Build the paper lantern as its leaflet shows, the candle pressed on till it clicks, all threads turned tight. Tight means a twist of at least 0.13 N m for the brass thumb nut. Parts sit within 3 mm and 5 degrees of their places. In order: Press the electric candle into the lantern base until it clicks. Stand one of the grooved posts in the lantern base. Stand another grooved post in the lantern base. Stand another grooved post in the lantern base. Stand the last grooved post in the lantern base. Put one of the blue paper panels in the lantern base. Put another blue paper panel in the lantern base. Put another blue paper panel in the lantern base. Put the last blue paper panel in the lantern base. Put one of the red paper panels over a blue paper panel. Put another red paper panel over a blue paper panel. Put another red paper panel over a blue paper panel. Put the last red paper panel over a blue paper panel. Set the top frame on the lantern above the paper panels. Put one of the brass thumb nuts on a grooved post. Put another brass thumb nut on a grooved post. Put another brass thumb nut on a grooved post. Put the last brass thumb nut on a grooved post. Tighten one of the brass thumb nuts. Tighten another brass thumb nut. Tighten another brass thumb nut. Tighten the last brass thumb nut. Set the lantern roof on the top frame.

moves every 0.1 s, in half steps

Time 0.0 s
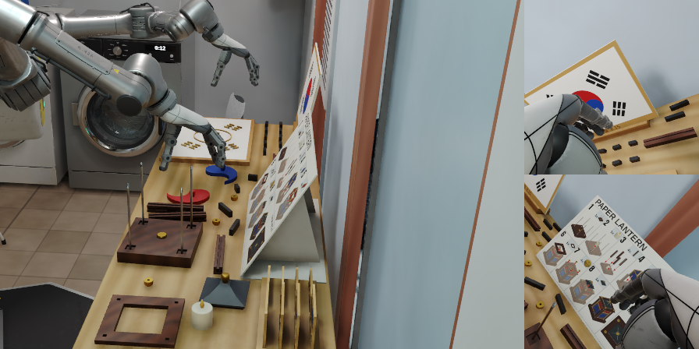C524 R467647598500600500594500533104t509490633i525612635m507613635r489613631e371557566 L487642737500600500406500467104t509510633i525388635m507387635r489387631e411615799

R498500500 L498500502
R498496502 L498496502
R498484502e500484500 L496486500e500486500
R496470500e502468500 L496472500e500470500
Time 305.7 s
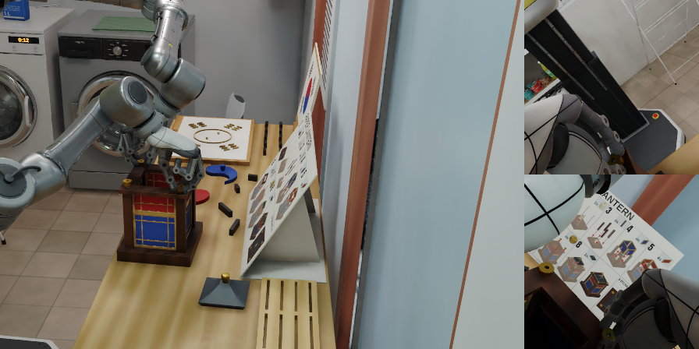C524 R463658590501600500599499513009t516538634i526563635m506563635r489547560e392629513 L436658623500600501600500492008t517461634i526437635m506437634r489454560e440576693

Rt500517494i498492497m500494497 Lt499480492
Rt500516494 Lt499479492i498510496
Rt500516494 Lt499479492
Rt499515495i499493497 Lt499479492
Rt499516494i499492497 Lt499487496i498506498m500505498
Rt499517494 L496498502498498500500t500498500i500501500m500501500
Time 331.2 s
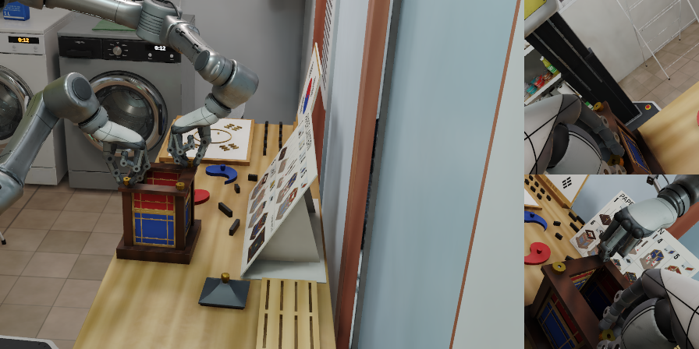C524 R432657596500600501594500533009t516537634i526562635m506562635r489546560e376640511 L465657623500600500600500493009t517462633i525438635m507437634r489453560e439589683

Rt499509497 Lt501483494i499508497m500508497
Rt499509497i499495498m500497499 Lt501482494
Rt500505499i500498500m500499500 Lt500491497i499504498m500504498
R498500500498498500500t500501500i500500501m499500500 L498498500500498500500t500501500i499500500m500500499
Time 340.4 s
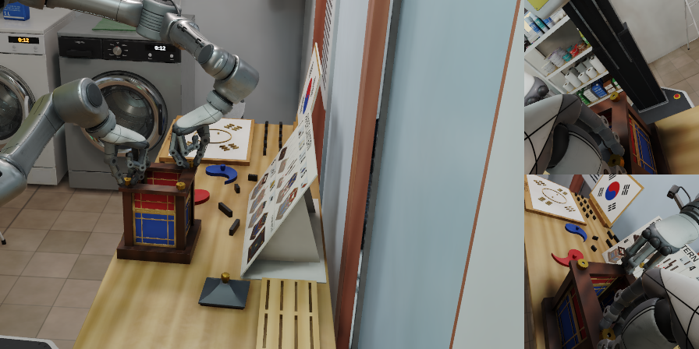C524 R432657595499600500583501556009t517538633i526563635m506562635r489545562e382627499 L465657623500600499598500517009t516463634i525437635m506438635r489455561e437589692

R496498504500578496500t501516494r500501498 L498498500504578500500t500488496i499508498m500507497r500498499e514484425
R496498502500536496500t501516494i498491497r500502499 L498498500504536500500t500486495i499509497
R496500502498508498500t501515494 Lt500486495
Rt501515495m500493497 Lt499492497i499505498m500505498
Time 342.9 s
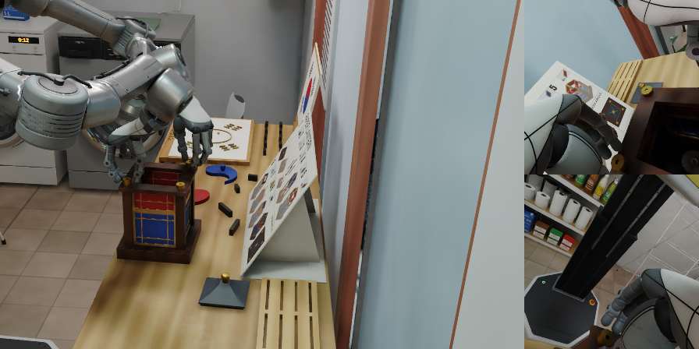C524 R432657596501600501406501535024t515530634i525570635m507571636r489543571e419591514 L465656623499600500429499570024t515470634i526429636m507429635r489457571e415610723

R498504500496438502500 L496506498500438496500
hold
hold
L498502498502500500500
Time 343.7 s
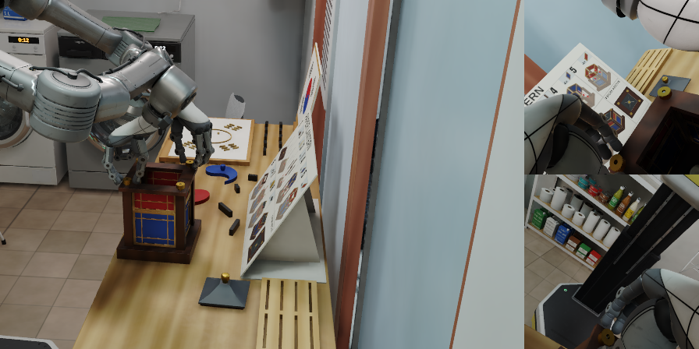C524 R432657596500600500400500509022t515532635i525570635m507569636r489543571e422591522 L465657623500600500413500549023t515469634i526430636m507431635r489457571e413618719

R500502500500508500500 L498502500500508500500m500505500
R498502498500516500500t501505500i500496500m500494499 L498500500500516500500i500506500m500505500
R496500498500536500500t500500499i500496500 L498500500500534500500t500497501i500504500m500504500
R496502498500556498500t501506498i500498499 L498500500500556500500i500501500
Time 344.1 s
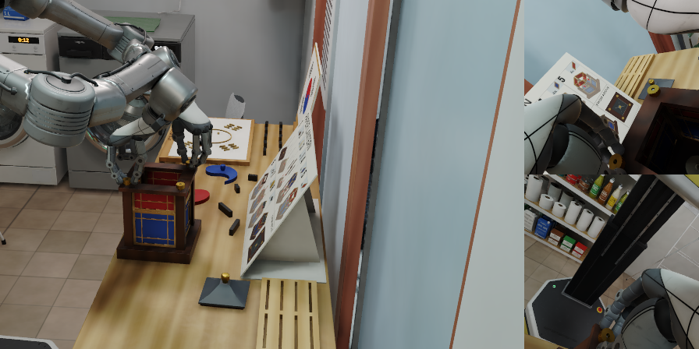C524 R433657596500600499404500530013t516535634i526565635m507563635r489543571e420591518 L465657623500600501425499566013t516465635i526435636m507437636r489457571e413615721

R496502498500578498500t502517494i499494498m500493497r500500498e463504436 L498500500500580500500t501496500
R498502498502596500500t503527490i498490496m499489495r500500497 L498500500498596500500t501493497i499506498m500504498
R496502498502602500500t503528489i498489496m499488494r500500497 L500500502498602502500t502481493i498512496m499509496r500500497
R496500498502602498500t503526490r500500497 L500500502500602502500t502479492i498513495m499510495e553418471
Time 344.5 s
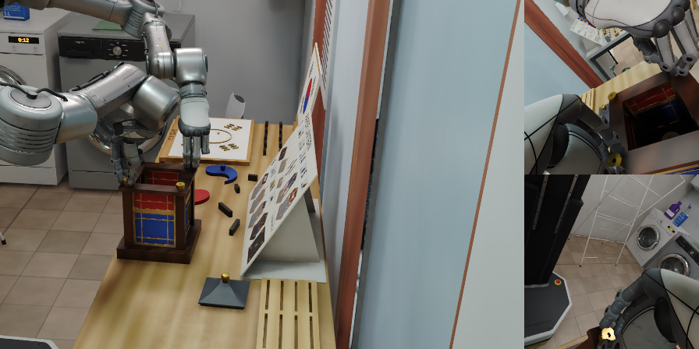C524 R433657595500600498447502585008t517539634i526564635m506562635r489543568e411593503 L465657623501600502487498599009t516462634i526437636m506439635r489457569e421595725

R496502498502604498500t502524490m500490495r500500497 L500498502498602502500t501482494i498511496r500500497
R494502500502604498500t502522491r500500497 L500496500498604502500t501484494m500507496r500500497
R494500502502604498500t501520493i498490497m500491496r500501497 L498496500500606502500t501485495m500507497r500500497
R492500502504606496500t501518493i498491497m500492496r500501497e419600488 L498498498500606502500t500486495m500506497r500500497
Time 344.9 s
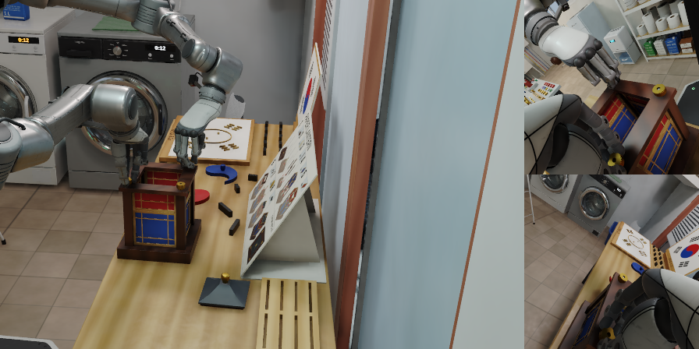C524 R433657595499600498523502597008t517539634i526564635m506562635r489544564e397601491 L465657624501600500561499579008t517462634i527437636m506439635r489457566e431590712

R492502502502606496500t501517493i498492497r500501497e423622516 L498498498500606502500t500487496i497510497r500499497
R494502502502606496500t501516495m500493497 L498496498502606502500t500488496m500506498r500499497
R494500504500604496500t500515495i499493498r500501498 L498498498504606500500t500488496i498509497m500505498r500499497
R496500504500600498500t500517494i499492497 L498498500502602500500t500489497r500499498e519484405
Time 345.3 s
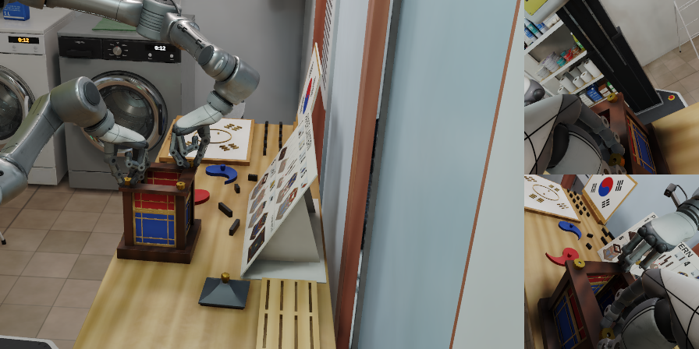C524 R432657595499600500586501552009t517539634i526565635m506562635r489545561e383626499 L465657623500600499599500512009t516463634i526437636m506439635r489455562e438589690

R496500504500566498500t500517494m500492496r500502499 L498498500502566500500t500490497i499508497r500499498
R496500504498526496500t500516494 L498498500504524500500t500491497m500504498r500499499
R498500504498506498500t500515495 Lt499491497i498507498r500499499
R498500502t500515495i498493498m500493497 Lt499492497
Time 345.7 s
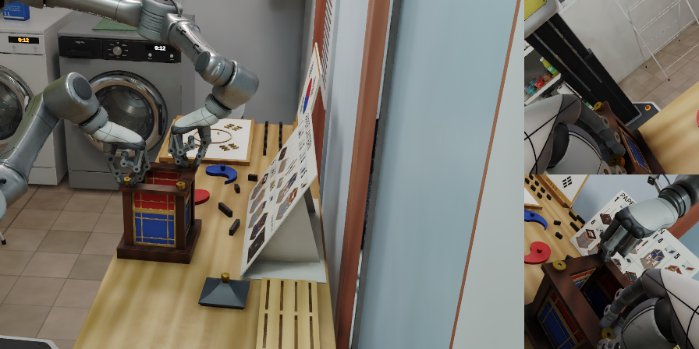C524 R432657596500600500594500533009t517539634i526564635m506562635r489547560e381635507 L465657623500600500600500492009t516463634i526437636m506439635r489454561e439587683

Rt500516495 Lt499491498
Rt500516495 Lt499491498m501503499
Rt500516494 L498496500t499491497
R498500502t500515495 Lt499492497
Rt499514495 Lt499496498i499505498m500502499
Rt499513495m500494497 L498496502t499496499r500500501
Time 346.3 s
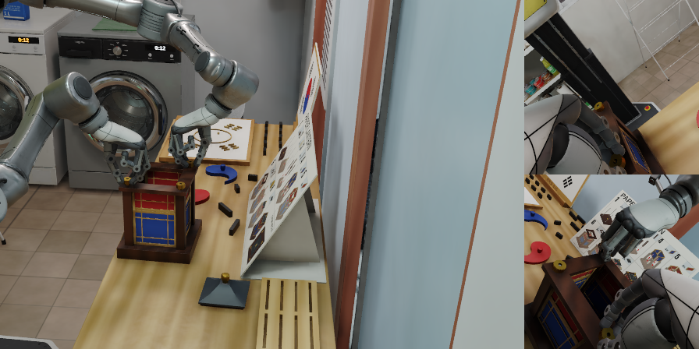C524 R432657596500600500594500533009t517539634i526565635m506562635r489547560e381635508 L465657623500600500600500492010t516464634i526437636m507438635r489454560e439587683

Rt499513496 Lt499495499r500500502
Rt499513496i499493498 Lt499493498i499506498m500503498
R498500502t499507498i499496499m500497499 Lt499496499i499503499m500502499r500501500
R498500502500496500500t500501500i500499500m500499500 L500500502500498500500t500499500i499500500m500501500r500500499
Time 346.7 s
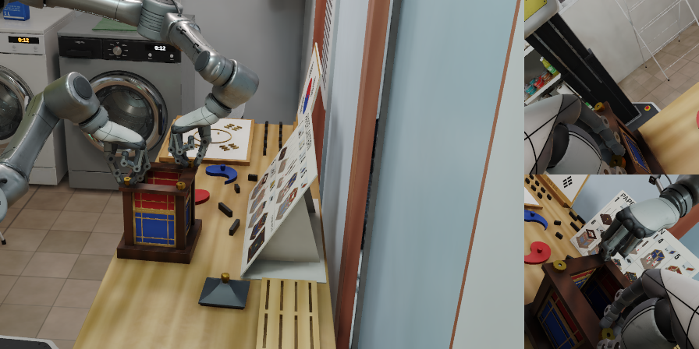C524 R432657596500600500594500533010t516538634i526565635m506563635r489547560e381635508 L465657623500600500600500492011t516464634i526437636m507438635r489454562e439587683

R498500502500492500500t500500499i500501500m500501500 L500498504500494500500t500501500i500499500m500499500
R498500502500488500500t500499500i500501500 L498498504500488500500t500501500
R498498502500476500500i500501500m500501500 L498498502500474500500t500502500i500499500m500499500
R498496502500454500500t500499500i500501500m500501500 L498496502500454500500m500499500
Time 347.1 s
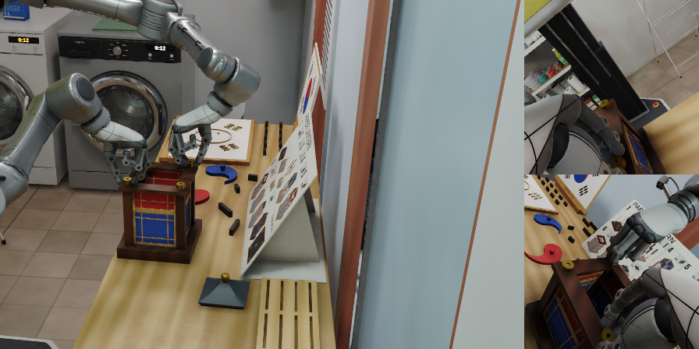C524 R432657596500600500590500544013t516536634i526566635m506564635r489547560e382632505 L465656623500600500600500503014t516465634i526435636m507436636r489454561e439587685

R498496502500432500500t499496500i500505500m500505500 L498496504500434498500t499505500i500495500m500496500
R498498500500412500500t499494499m500507499r500498505 L498500504498412498500i500493499m500492499r500502504e484506583
R500500498500402502500t499495500i500503500 L498502502498400500500t500503500i500495499r500502507
R500500498502398502500t500498500m501502500r500499506 L496502504498396500500m500497500r500502507
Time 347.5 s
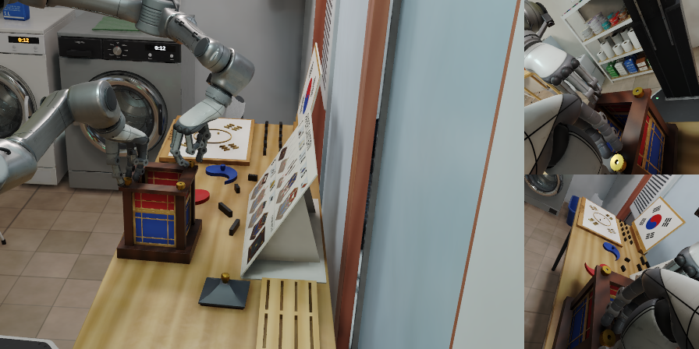C524 R432657596501600498547501588024t515531634i526571635m506571635r489545564e390613493 L466656623501600502579499561025t515470634i526429635m507429635r489456565e435588701

R502498498502396502500r500499506 L496500504498394500500t500499500r500501506e461502602
R502498498502396504500r500499505e579396518 L496500504496394498500i499501500
R502498500500398504500r500499504 L496502502496396498500m500501500
R500498502500400504500 L494504500496400498500r500500501e451540564
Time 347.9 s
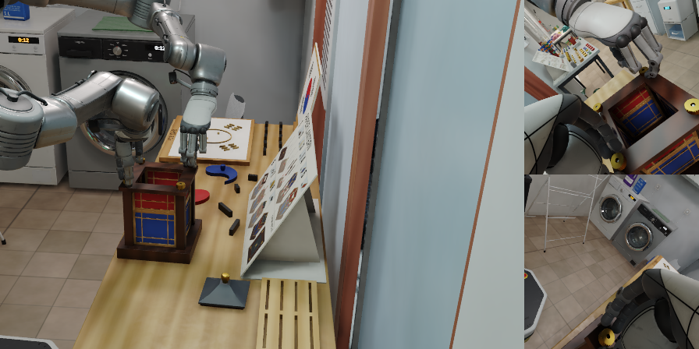C524 R433657596501600499462501592024t515531634i526571635m507571635r489544571e405592496 L466656624500600502502498600024t515469634i525429635m507429636r489457571e427588720

R500498502500398504500 L492502498496400498500e444578545
R498498502500398502500 L494500498496398498500e445592523
R498500502498396502500 L494502498498396496500
R498506500496394502500 L496506498500394496500
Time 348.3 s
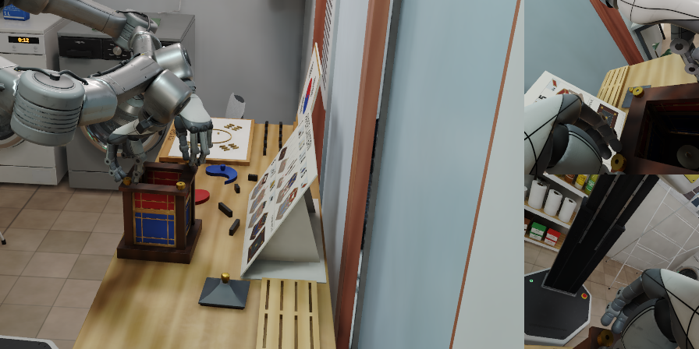C524 R433656596501600501408501538024t515531634i526571635m507571635r489544571e418588512 L465656624499600501432499573024t515469634i525430635m507429636r489457571e416606725

R500506500496412502500 L498508498500410496500
R500504500496452502500 L496504498500452496500
R498502500 L496502498500486498500
hold
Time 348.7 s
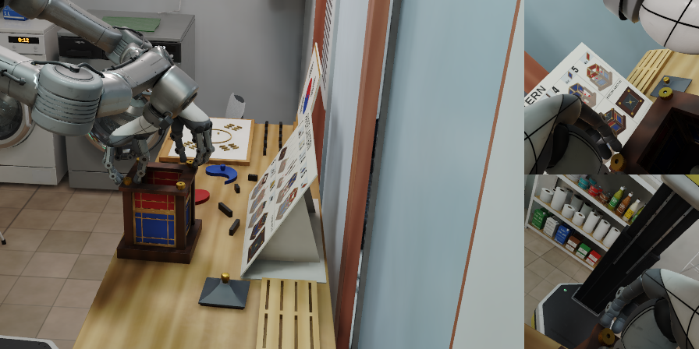C524 R433657596500600500400500508024t515531634i526571635m507571635r489544571e423588522 L465656624500600500412500548024t515469634i525430635m507429636r489457571e412617719

hold
hold
hold
R498502498 L498504498
hold
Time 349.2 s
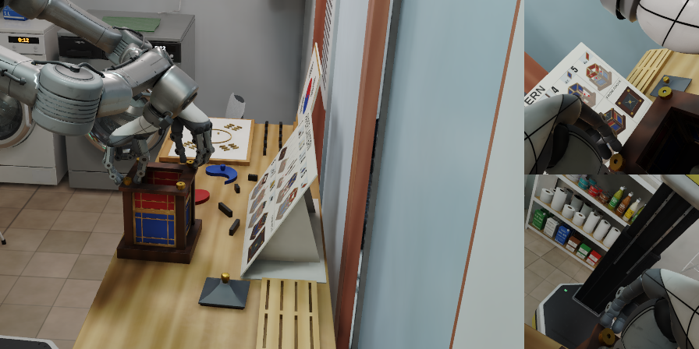C524 R433657596500600499400500508024t515531634i526571635m507571635r489544571e423588523 L465657624500600500412500548024t515469634i525430635m507429636r489457571e412617719

hold
hold
Rt500502500i500498500m500497500 L498502500500502500500t500497500i500501500m500503500
R498502498502504500500t501504500i500495500m500495500 L498502500500504500500t501495500i500504500m500506500
R498502498502508500500 L498500500500508500500
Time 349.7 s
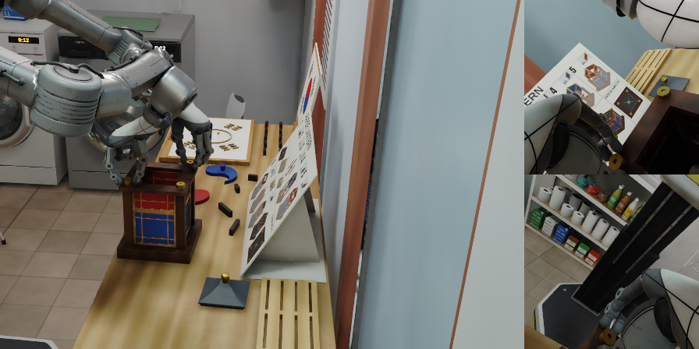C524 R433657596500600500401500510018t516533634i526567635m507567635r489544571e423588522 L465657624500600500413500550017t516466634i525432635m507433636r489457571e412617719

R498502500500516498500t501504500i500495500m500495500 L498500498500516500500t501496500i500504500m500506499
R498502500500536498500t500503500i500496500m500496500 L498500498500534500500t501496500i500504500
R498502498500556500500t500503500m499500500 L498502500500556500500t500501500i500504500m500502500
R498502498502580500500t500505498i499497499m499496498e463504432 L498502500500580500500t501493498i500502499m500503499
